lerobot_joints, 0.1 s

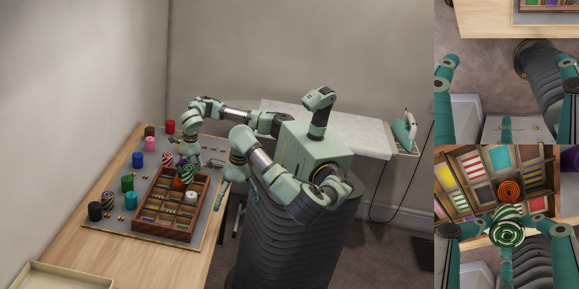R joints 88 41 -73 108 -136 134 4, 466 -200 981, -1 0 -100, -97 -24 1, 49, tips 0 -32 146, 28 17 147, -28 16 146. L joints 118 37 -86 106 -109 129 -63, 422 164 1126, 0 0 -100, 0 -100 0, 142, tips 0 82 147, 71 -41 147, -71 -41 147. Torso joints 317. Base. Camera 900 1118 2014, -32 -78 -54, -94 32 10
{"right_j1.pos": 88.3, "right_j2.pos": 41.2, "right_j3.pos": -72.6, "right_j4.pos": 108.4, "right_j5.pos": -135.7, "right_j6.pos": 134.4, "right_j7.pos": 3.9, "right_grip.pos": 34, "right_thumb_x.pos": 0.0, "right_thumb_y.pos": -31.8, "right_thumb_z.pos": 146.2, "right_index_x.pos": 28.3, "right_index_y.pos": 16.6, "right_index_z.pos": 146.6, "right_middle_x.pos": -28.0, "right_middle_y.pos": 15.9, "right_middle_z.pos": 146.2, "left_j1.pos": 118.1, "left_j2.pos": 36.9, "left_j3.pos": -86.3, "left_j4.pos": 106.1, "left_j5.pos": -109.0, "left_j6.pos": 129.2, "left_j7.pos": -63.4, "left_grip.pos": 100, "left_thumb_x.pos": 0.0, "left_thumb_y.pos": 82.0, "left_thumb_z.pos": 146.6, "left_index_x.pos": 71.1, "left_index_y.pos": -41.0, "left_index_z.pos": 146.5, "left_middle_x.pos": -71.1, "left_middle_y.pos": -41.0, "left_middle_z.pos": 146.5, "t1.pos": 317.5, "forward.pos": 0.0, "left.pos": 0.0, "turn_left.pos": 0.0}

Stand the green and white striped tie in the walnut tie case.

{"right_j1.pos": 89.9, "right_j2.pos": 31.3, "right_j3.pos": -75.2, "right_j4.pos": 95.2, "right_j5.pos": -137.1, "right_j6.pos": 132.0, "right_j7.pos": 1.9, "right_grip.pos": 24, "right_thumb_x.pos": 0.0, "right_thumb_y.pos": -21.9, "right_thumb_z.pos": 143.0, "right_index_x.pos": 15.9, "right_index_y.pos": 8.1, "right_index_z.pos": 142.0, "right_middle_x.pos": -15.8, "right_middle_y.pos": 8.7, "right_middle_z.pos": 142.0, "left_j1.pos": 118.0, "left_j2.pos": 37.0, "left_j3.pos": -86.3, "left_j4.pos": 106.2, "left_j5.pos": -109.0, "left_j6.pos": 129.2, "left_j7.pos": -63.3, "left_grip.pos": 100, "left_thumb_x.pos": 0.0, "left_thumb_y.pos": 82.0, "left_thumb_z.pos": 146.6, "left_index_x.pos": 71.1, "left_index_y.pos": -41.0, "left_index_z.pos": 146.5, "left_middle_x.pos": -71.1, "left_middle_y.pos": -41.0, "left_middle_z.pos": 146.5, "t1.pos": 317.6, "forward.pos": 0.1, "left.pos": -0.2, "turn_left.pos": 0.0}
